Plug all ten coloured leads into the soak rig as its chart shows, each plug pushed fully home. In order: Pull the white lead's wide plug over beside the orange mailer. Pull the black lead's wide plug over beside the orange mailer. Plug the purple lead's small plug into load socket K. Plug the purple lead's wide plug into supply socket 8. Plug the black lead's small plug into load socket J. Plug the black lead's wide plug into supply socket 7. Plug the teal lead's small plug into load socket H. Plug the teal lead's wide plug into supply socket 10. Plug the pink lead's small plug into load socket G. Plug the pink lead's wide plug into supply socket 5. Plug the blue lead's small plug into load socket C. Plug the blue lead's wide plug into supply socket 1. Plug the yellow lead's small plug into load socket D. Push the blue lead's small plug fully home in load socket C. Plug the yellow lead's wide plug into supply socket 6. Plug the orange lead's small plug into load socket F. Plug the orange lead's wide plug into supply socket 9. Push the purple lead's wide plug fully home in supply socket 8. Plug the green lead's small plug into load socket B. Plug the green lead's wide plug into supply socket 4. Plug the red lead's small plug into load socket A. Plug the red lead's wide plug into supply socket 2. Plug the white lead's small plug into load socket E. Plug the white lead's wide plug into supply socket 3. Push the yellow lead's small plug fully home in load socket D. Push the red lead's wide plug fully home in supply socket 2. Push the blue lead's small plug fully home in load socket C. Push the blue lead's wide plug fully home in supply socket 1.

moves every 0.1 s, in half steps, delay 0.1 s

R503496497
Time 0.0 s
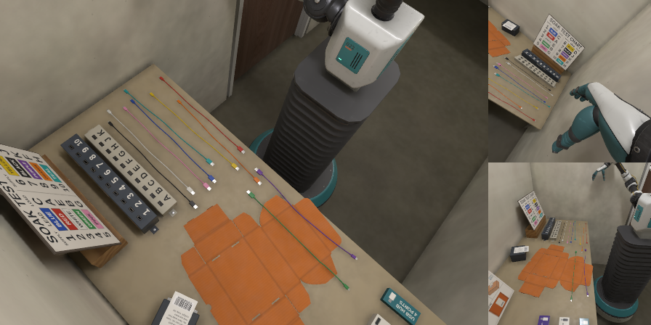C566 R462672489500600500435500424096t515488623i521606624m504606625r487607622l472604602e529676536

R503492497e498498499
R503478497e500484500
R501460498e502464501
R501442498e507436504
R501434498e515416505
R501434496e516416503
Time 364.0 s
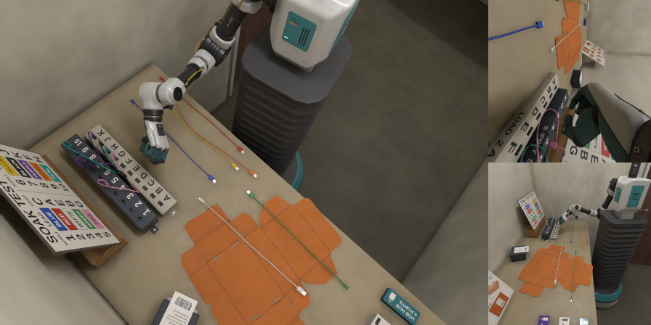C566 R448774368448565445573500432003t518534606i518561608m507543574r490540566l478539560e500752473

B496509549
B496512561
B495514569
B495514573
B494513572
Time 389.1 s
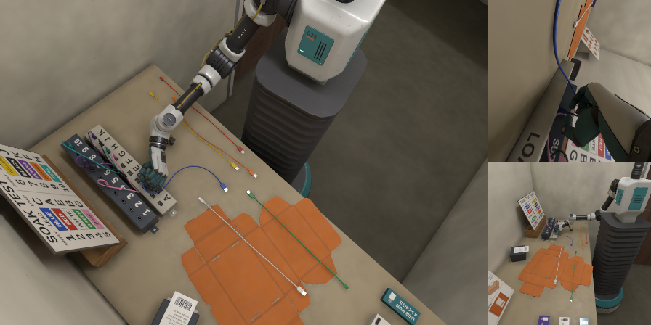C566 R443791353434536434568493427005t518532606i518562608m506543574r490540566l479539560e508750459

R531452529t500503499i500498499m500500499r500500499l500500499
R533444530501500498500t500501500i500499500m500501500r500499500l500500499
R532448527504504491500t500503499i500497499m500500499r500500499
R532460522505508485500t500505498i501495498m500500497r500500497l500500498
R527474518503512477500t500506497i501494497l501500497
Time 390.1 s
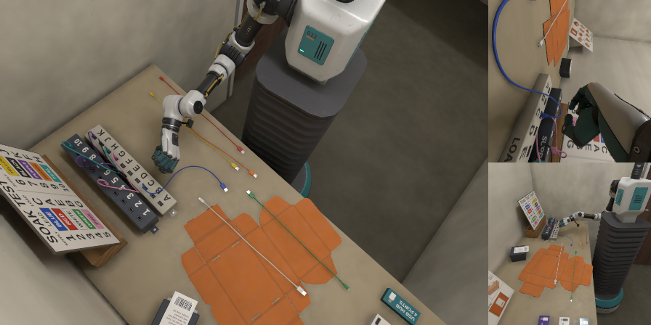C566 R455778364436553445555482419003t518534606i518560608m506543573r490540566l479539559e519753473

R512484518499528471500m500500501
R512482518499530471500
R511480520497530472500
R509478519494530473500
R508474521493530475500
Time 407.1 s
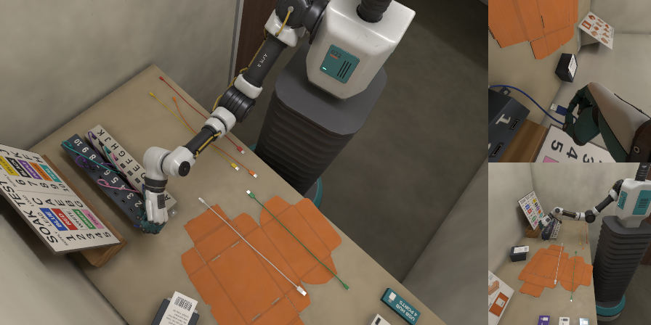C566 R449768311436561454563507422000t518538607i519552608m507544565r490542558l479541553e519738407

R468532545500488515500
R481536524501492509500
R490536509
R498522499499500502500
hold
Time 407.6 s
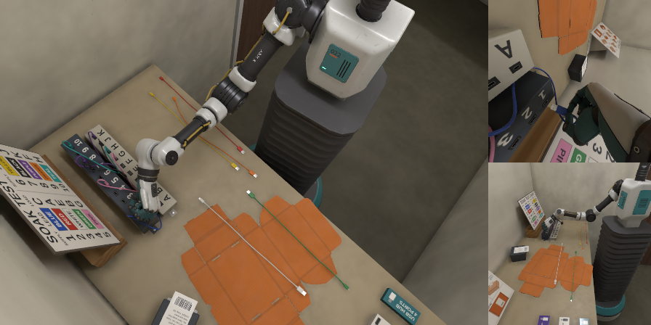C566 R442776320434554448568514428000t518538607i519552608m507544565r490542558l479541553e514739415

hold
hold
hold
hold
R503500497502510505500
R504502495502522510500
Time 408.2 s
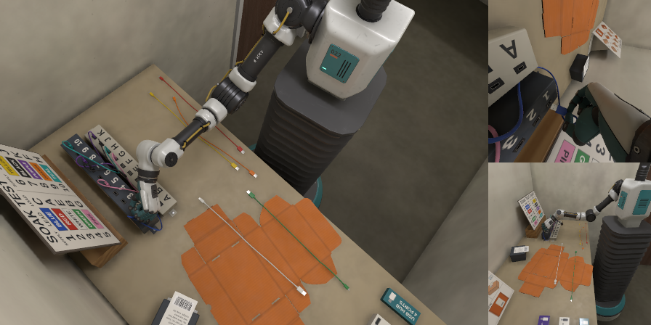C566 R442777320433554449568514428000t518538607i519552608m507544565r490542558l479541553e514739415

R509506495501528513500
R506504496500528515500r500500499
R504502495500520511500m500500501
R501502494
R501502494
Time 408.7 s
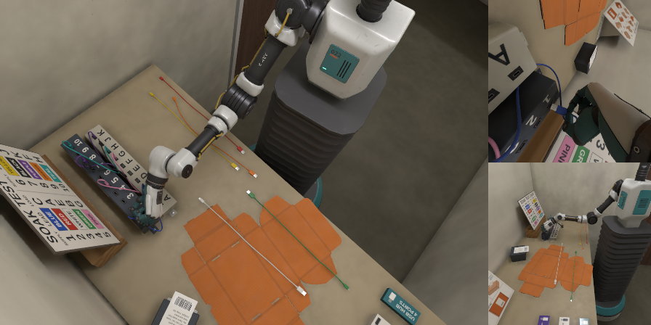C566 R442779319421548462552520417000t518538607i519552608m507544565r490542558l479541553e523742412

R501500494
R503500493m500500499
R505498493
R504498495
hold
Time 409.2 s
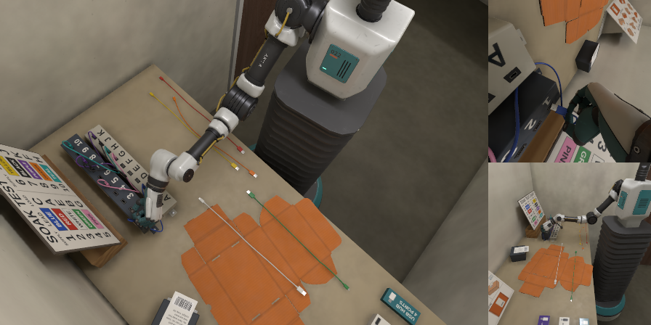C566 R441780318420548463551520416000t517538607i519552608m507544565r490542558l479541553e523741410

hold
hold
R507496503492498508500
R510496507483494514500
R512500512476492520500
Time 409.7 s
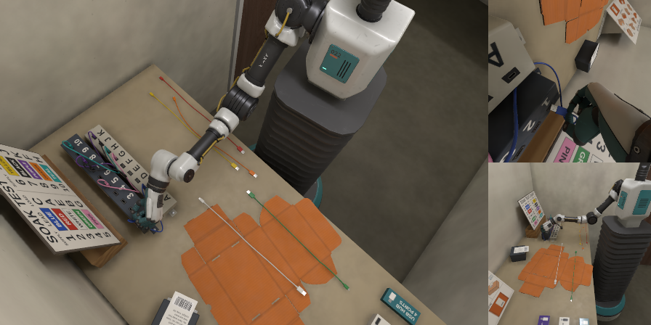C566 R442780317420545461551519416000t517538607i519552608m507544565r490542558l479541553e523741410

R510498513475492518500t501506497i501495497l500500499
R509500515478492506500t501505497m500501499r500501499
R504500515481488494500t501506497l500501499
R502500516483484484500t501507496i500494496
R502502516485484480500t501508496i500493496m500500499
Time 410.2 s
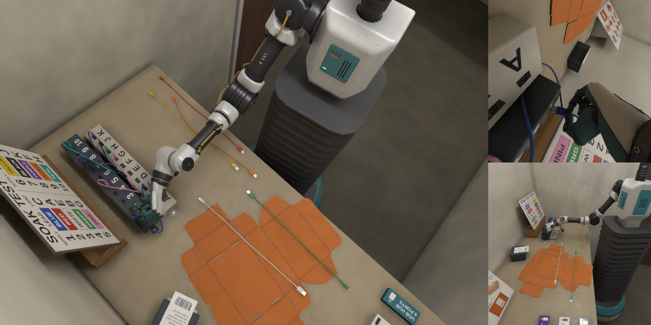C566 R443779320421532449556508418000t517538607i520552608m507545564r490543557l478542552e523745419

R500504515486484481500i501492495r499500499
R502504512489488484500t502509495
R501502509493492491500t503510494i502491494
hold
hold
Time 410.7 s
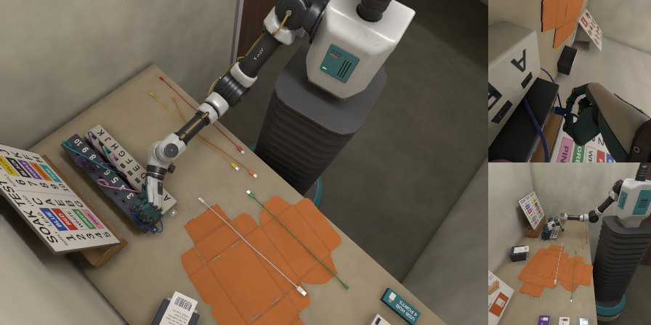C566 R443780321430535439563493423000t517538607i521552609m507545563r489543556l478542551e516743424

hold
hold
hold
R504506500t503512494i502489493
R504512502t503512493
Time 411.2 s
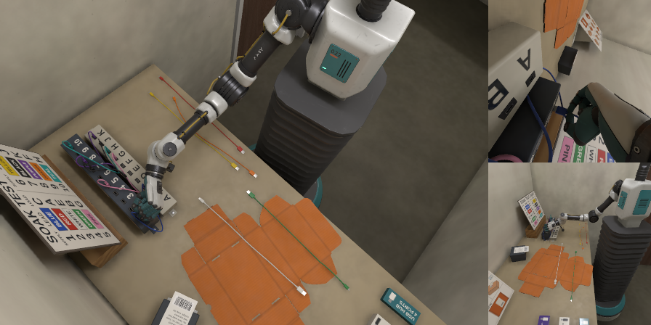C566 R443780322430535438564493423000t516538606i519552608m507545563r489543556l478542551e515743425

R505518504i502488492
R504522506i502488492
R504526506
R502530505
R502530505
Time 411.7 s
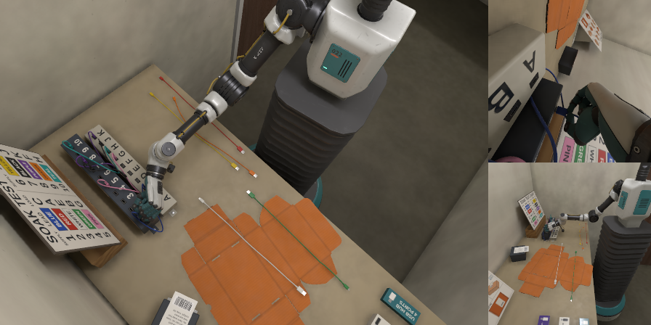C566 R443782322430535438564493423000t515539606i519552608m507545563r489543556l478542551e515743424

R504526506
R506528507
hold
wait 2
R504520506503500499500
R505514504500500500500
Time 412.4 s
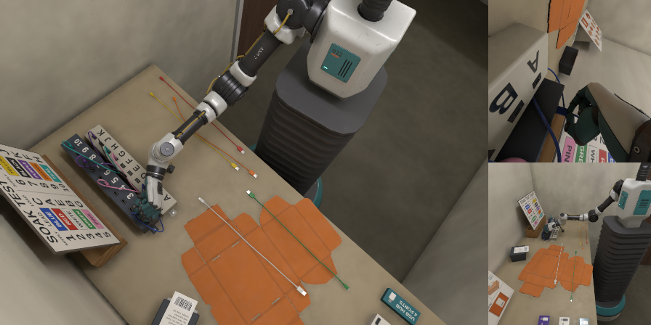C566 R443782322429534438564492423000t515539606i519552608m507545563r489543556l478542551e514742424

R505506504
R503500503
R504498502t504508495i502493494m500500502r500499502l501499501
Rt503500499i500502498m500499507r501496504l501499503
Rt502495500i499508500r501498508l501497505
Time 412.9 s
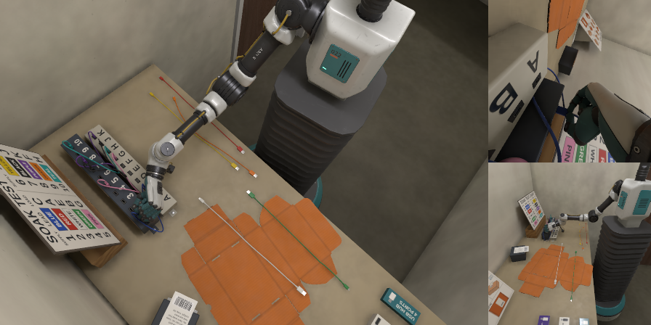C566 R443782322429534438564492423000t516539606i520552608m507545563r489543556l478542552e515743425

Rt501494501i497509500m500498508r500499507l501498506
Rt500493502i498509501m499500506r500500505
Rt501495501i499504500l500500503
Rt501496501i499500500r500500501
R504498502i500499500r500500501
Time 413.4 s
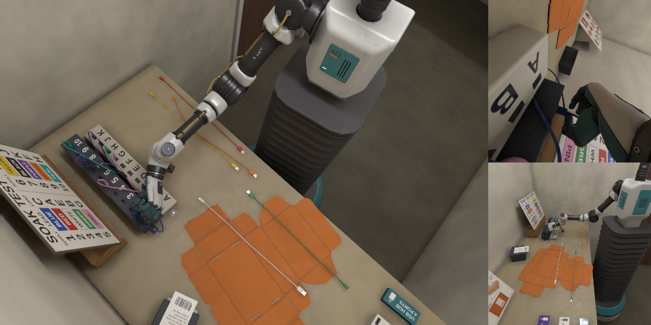C566 R443782322429534438564492423005t517533606i518563608m506544574r490540565l479539558e515743425

R507492505
R511484509t500501500
R521474518
R531464524t500501499
R536448528t500503498i500497498m500500499r500500499
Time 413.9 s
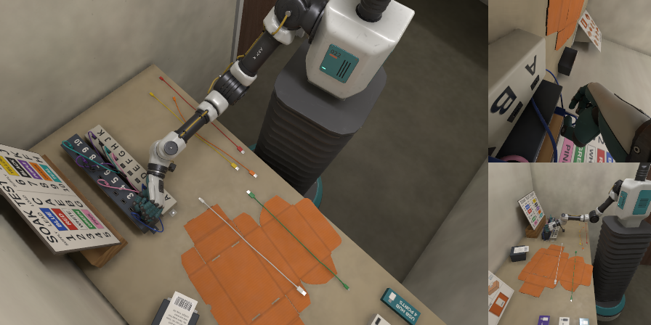C566 R444781324430534438564492423007t518531607i518562608m506544574r490540566l479539559e517745428

R538438534t500501500i500499500m501500500r500501500
R544438554t500503499i500496499m500500499r500500499
R553450575502502501500t500506498i501494498m500500497r500500497l500500497
R559466595506500502500t501508496i502492496l501500497
R561478602507496503500t500499501i500502501m500500502r500500501l500500501
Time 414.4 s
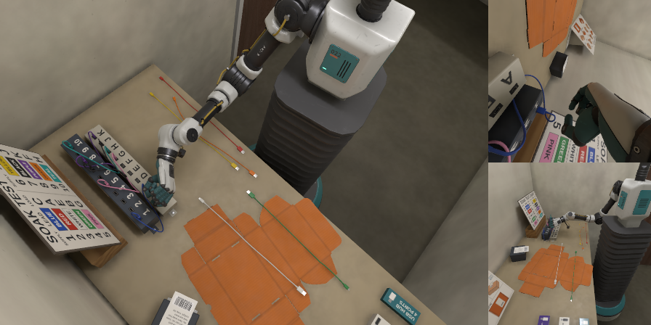C566 R453769334429535438564493423001t518535605i518558607m506544573r490540565l479539559e523750443

R550490602517490505500m500500502r500500502l500500502
R536498594528484506500m500500502
R517506581536482507500m500500501r500500501l500500501
R506510572538482508500
R498512565538482508500t500499500
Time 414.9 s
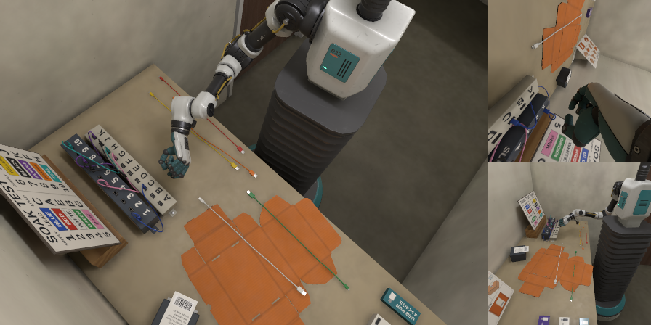C566 R464767357433542439570507429003t518534606i519560608m506543574r490540565l479539559e522746468

R497510564540484508500
R495508561540484508500
R497504558536486507500
R499500539524490504500
R499498517
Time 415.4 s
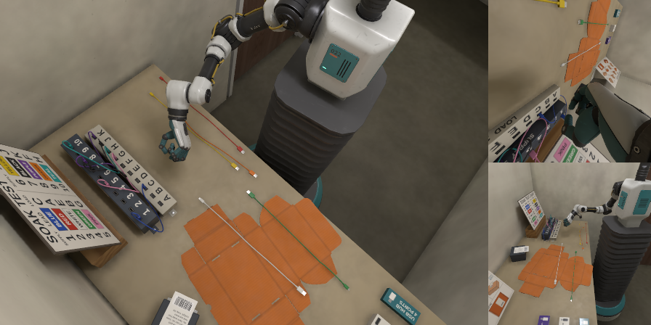C566 R463770372437556445577532444003t518534606i518560608m506543574r490540566l479539560e511735480

hold
hold
hold
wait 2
R500500496
hold
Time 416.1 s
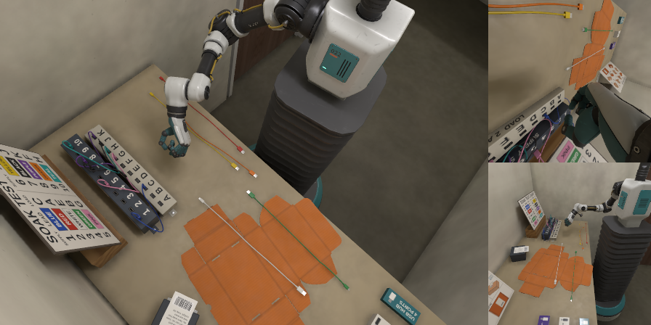C566 R463770375438558447578535447003t518534606i518560608m506543574r490540566l479539560e509733481

hold
hold
B500500501
B497497511
B493493528
B488488546
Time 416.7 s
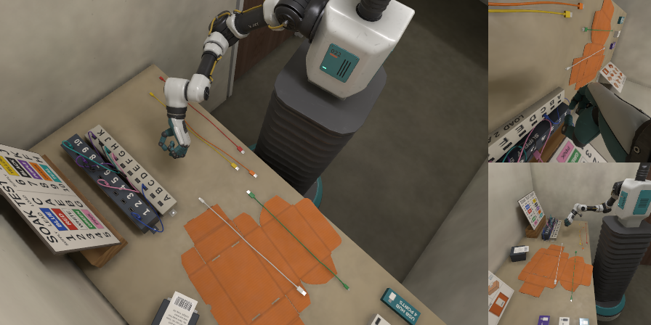C566 R463771373439558446578535448003t518534606i518560608m506543574r490540566l479539560e509733480

B485485557
B484484561
B486485555
B490489542
B494494523
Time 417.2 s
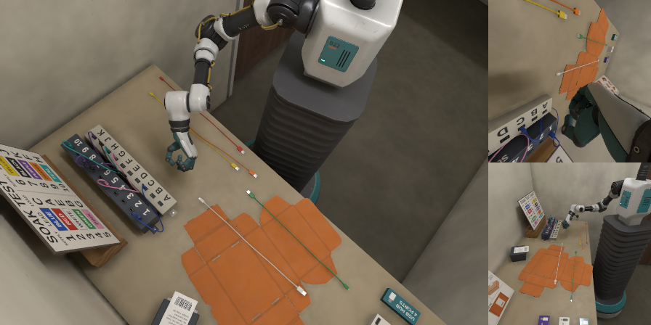C566 R471771360450558436586535463003t518534606i518560608m506543574r490540566l479539560e497733473

hold
hold
hold
hold
hold
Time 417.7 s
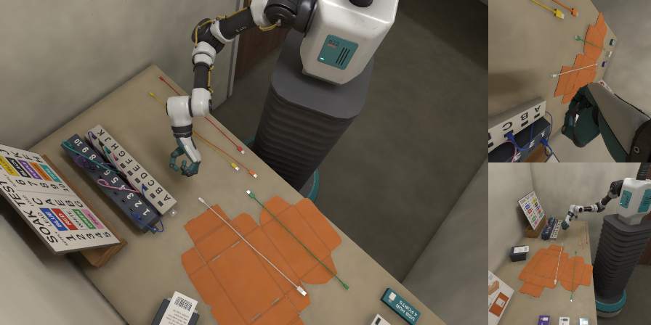C566 R474770356452558434588535467003t518534606i518560608m506543574r490540566l479539560e495734470

R490518520511496506500
R481538538522492511500
R471554558531488516500
R468556566536486515500
R464556575538484513500
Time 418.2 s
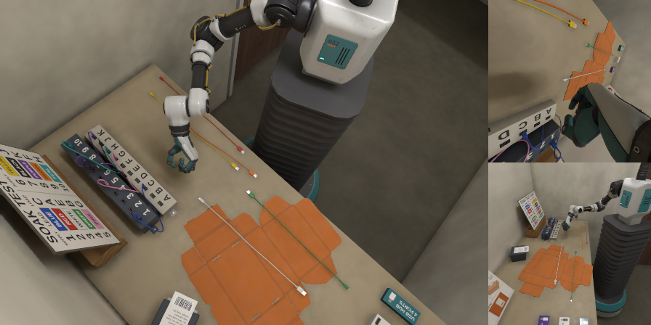C566 R471777362451562438587543475003t518534606i518560608m506543574r490540566l479539560e494732472

R464552578538482513500
R465548581537482510500
R466544582538482509500
R465538586538482509500
R464534588538482509500
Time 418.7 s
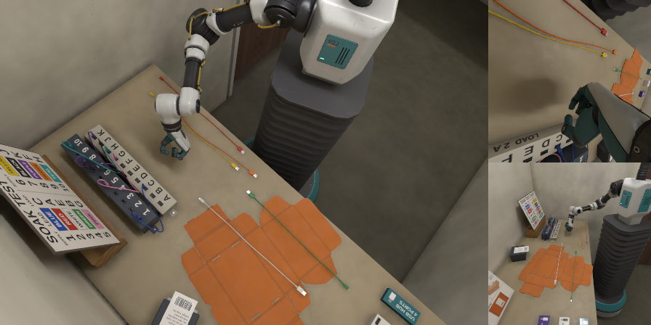C566 R462790381453574452584554502003t518534606i518560608m506543574r490540566l479539560e490727475

R466530592538482506500
R466524592540482503500
R467518595540482500500
R467512595540480500500
R468506596538480499500
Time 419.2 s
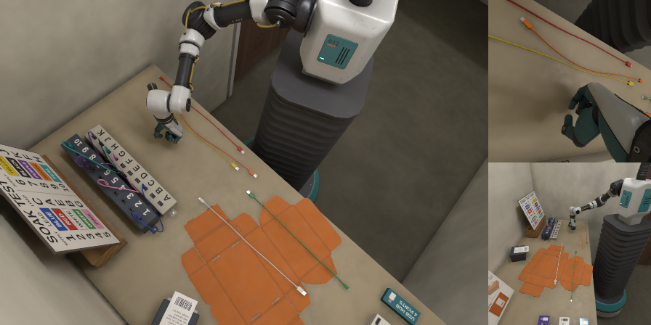C566 R454797404456584470579553531003t518534606i518560608m506543574r490540566l479539560e487722477

R470502597538482496500
R470496597539482494500
R471490596539482492500
R473484597540484490500
R473476597538484489500
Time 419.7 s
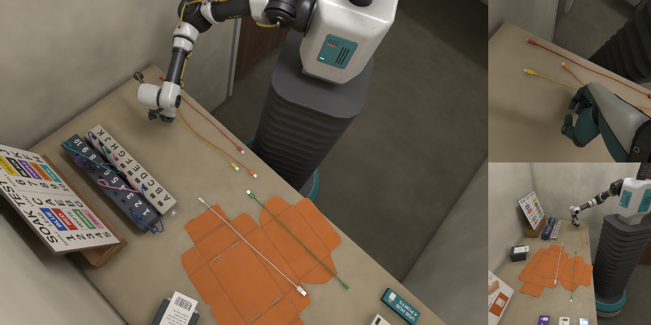C566 R447799427462592490574537557003t518534606i518560608m506543574r490540566l479539560e484717479

R474470595540486487500
R476468592538486486500
R478482586535488486500
R477498575530490487500
R488526546519494492500
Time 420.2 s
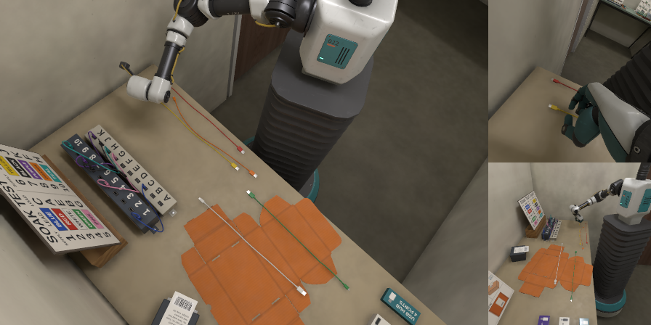C566 R440794450472595514568510572003t518534606i518560608m506543574r490540566l479539560e482712480

R501544518511498496500
R510538500
hold
hold
hold
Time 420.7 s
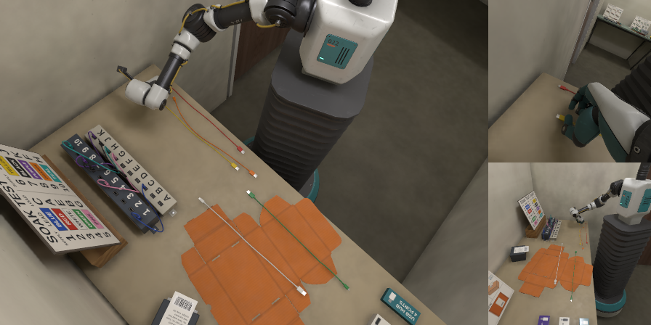C566 R440800456476595522567500574003t518534606i518560608m506543574r490540566l479539560e488724475

R501498498500500500500
hold
hold
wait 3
R504494498
hold
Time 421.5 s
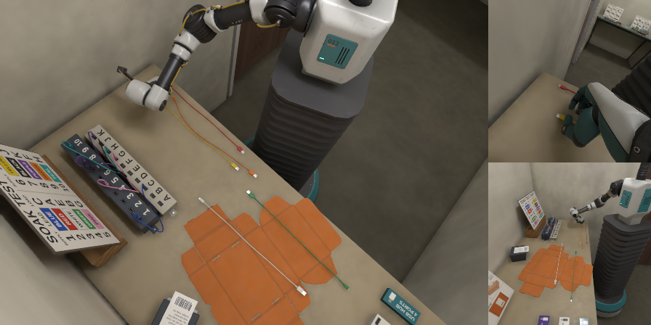C566 R439801456476595522567500574003t518534606i518560608m506543574r490540566l479539560e488724475

hold
hold
R502504494
R503512490
R505520486
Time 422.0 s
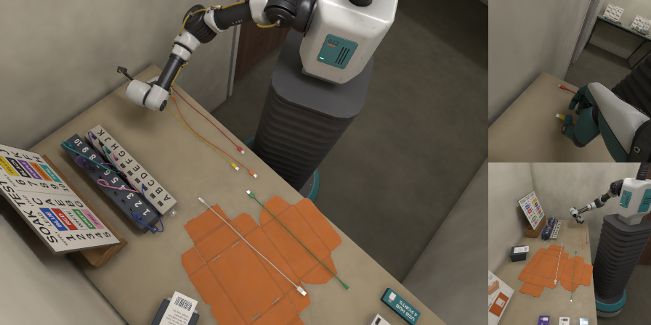C566 R440801456476595522567500574003t518534606i518560608m506543574r490540566l479539560e488725475

R505518486
R506518489
R504516495
R502514497
R503510500
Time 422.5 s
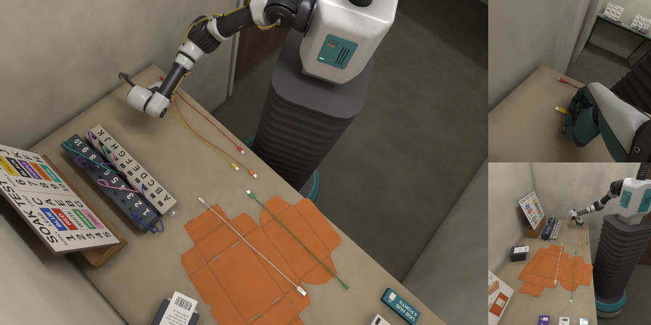C566 R440806454476595522567500574003t518534606i518560608m506543574r490540566l479539560e492731470

R503508500
R501506498
hold
hold
R503504500
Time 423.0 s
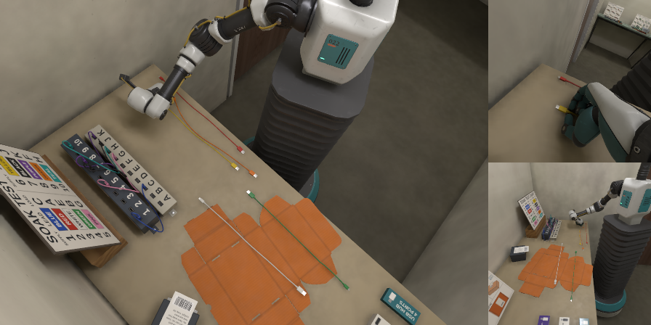C566 R440807454476594522567500575003t518534606i519560607m506543574r490540566l479539560e493733468

Rt500504501i500496501
hold
Ri500496501
Ri500496500
Rt499501500i500496500
Ri500496500
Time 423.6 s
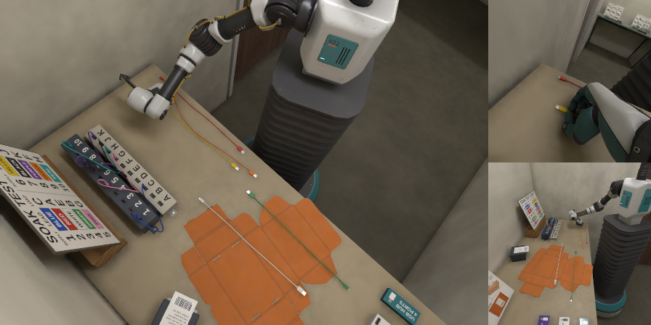C566 R440807454476594522567500575000t519538606i519556607m506543574r490540566l479539560e493733468

Rt499497500i500500501
Rt499501499i500498499m500500499r500500499l500500499
R503502500t500502499i501497499m500500497r500500497l500500498
R503496500l501500497
R503488500t500503499m500500497r500500497
